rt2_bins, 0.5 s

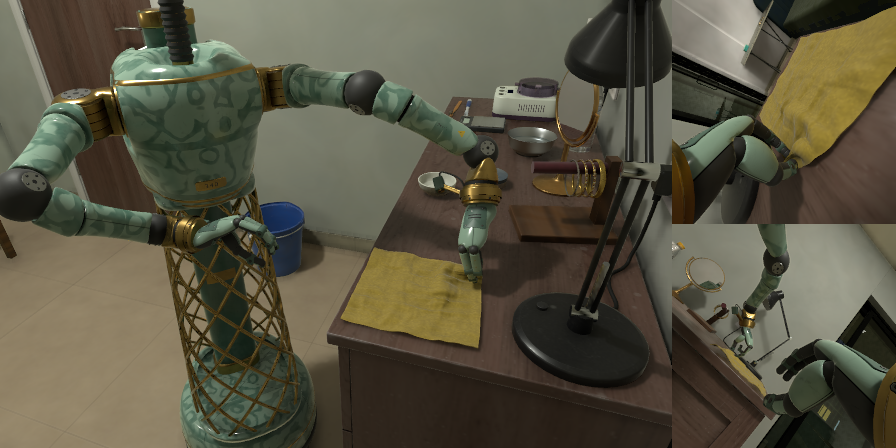R 343 40 849, 53 60 -59, 40 44 81, 30, tips 13 18 104, 18 61 105, 3 61 105. L 506 347 811, 15 15 -98, -69 73 1, 0, tips 13 -32 102, 14 -49 103, 5 -36 60. Camera 981 -95 1277, -80 33 -51, 41 91 -4

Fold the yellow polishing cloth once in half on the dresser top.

0 128 128 128 128 128 128 160 128 128 128 128 128 128 128 128 128 125 131 128 126 128 129 255 128 126 128 129 130 128 128 128 124
